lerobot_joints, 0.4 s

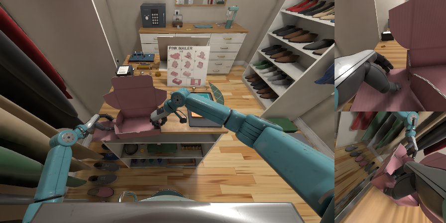R joints 61 13 -70 79 74 -61 -43, 466 41 40, 11 -2 -99, -9 100 -3, 6, tips 15 37 123, 21 57 124, 4 59 123. L joints 0 19 16 102 51 -51 12, 485 319 21, 32 -57 -76, -93 -34 -13, 46, tips 15 -17 124, 21 -78 126, 5 -77 125. Torso joints 361. Base. Head 0 50. Camera 126 -2 553, 64 0 -76, 0 -100 0
{"right_j1.pos": 61.0, "right_j2.pos": 13.3, "right_j3.pos": -70.5, "right_j4.pos": 78.7, "right_j5.pos": 73.6, "right_j6.pos": -61.4, "right_j7.pos": -42.5, "right_grip.pos": 6, "right_thumb_x.pos": 15.1, "right_thumb_y.pos": 37.1, "right_thumb_z.pos": 123.3, "right_index_x.pos": 21.2, "right_index_y.pos": 57.3, "right_index_z.pos": 123.9, "right_middle_x.pos": 4.1, "right_middle_y.pos": 58.6, "right_middle_z.pos": 123.4, "left_j1.pos": -0.2, "left_j2.pos": 18.9, "left_j3.pos": 15.6, "left_j4.pos": 101.9, "left_j5.pos": 51.3, "left_j6.pos": -50.5, "left_j7.pos": 12.1, "left_grip.pos": 48, "left_thumb_x.pos": 15.4, "left_thumb_y.pos": -16.8, "left_thumb_z.pos": 124.2, "left_index_x.pos": 21.4, "left_index_y.pos": -77.7, "left_index_z.pos": 125.8, "left_middle_x.pos": 4.5, "left_middle_y.pos": -77.3, "left_middle_z.pos": 125.0, "t1.pos": 361.2, "forward.pos": 0.0, "left.pos": 0.0, "turn_left.pos": 0.0, "pan.pos": -0.1, "tilt.pos": 50.0}

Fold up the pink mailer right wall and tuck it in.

{"right_j1.pos": 60.7, "right_j2.pos": 14.6, "right_j3.pos": -69.3, "right_j4.pos": 81.4, "right_j5.pos": 73.0, "right_j6.pos": -60.6, "right_j7.pos": -38.7, "right_grip.pos": 12, "right_thumb_x.pos": 14.9, "right_thumb_y.pos": 34.1, "right_thumb_z.pos": 123.6, "right_index_x.pos": 21.1, "right_index_y.pos": 60.9, "right_index_z.pos": 124.6, "right_middle_x.pos": 4.1, "right_middle_y.pos": 61.6, "right_middle_z.pos": 123.4, "left_j1.pos": -0.6, "left_j2.pos": 18.7, "left_j3.pos": 15.3, "left_j4.pos": 101.0, "left_j5.pos": 51.4, "left_j6.pos": -49.6, "left_j7.pos": 10.6, "left_grip.pos": 56, "left_thumb_x.pos": 3.3, "left_thumb_y.pos": -8.8, "left_thumb_z.pos": 123.2, "left_index_x.pos": 21.4, "left_index_y.pos": -77.6, "left_index_z.pos": 125.9, "left_middle_x.pos": 3.9, "left_middle_y.pos": -77.0, "left_middle_z.pos": 125.6, "t1.pos": 360.7, "forward.pos": 0.0, "left.pos": -0.2, "turn_left.pos": 0.0, "pan.pos": -0.1, "tilt.pos": 49.9}
